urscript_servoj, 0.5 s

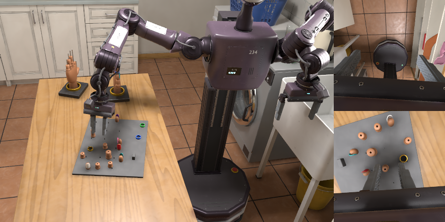R joints 33 114 -44 96 -63 16 103, 370 -620 991, 25 -7 -96, -27 -96 0, 33. L joints 143 0 -134 68 -77 64 144, 538 61 1184, 0 0 -100, 0 -100 0, 110. Torso joints 706. Base. Camera 1377 -495 1829, -80 11 -59, 9 99 6
servoj([0.5692, 1.9921, -0.7636, 1.6740, -1.1032, 0.2826, 1.8051]) # right
rq_move(178) # right
servoj([2.4939, -0.0067, -2.3431, 1.1880, -1.3472, 1.1150, 2.5062]) # left
rq_move(0) # left
set_torso([0.706])
set_base([0.000, 0.000, 0.0000])

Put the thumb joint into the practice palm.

servoj([0.5250, 1.8543, -0.7214, 1.7215, -1.0563, 0.1195, 1.9064]) # right
servoj([2.4952, -0.0050, -2.3407, 1.1909, -1.3479, 1.1135, 2.5076]) # left
set_base([0.000, 0.000, 0.0005])
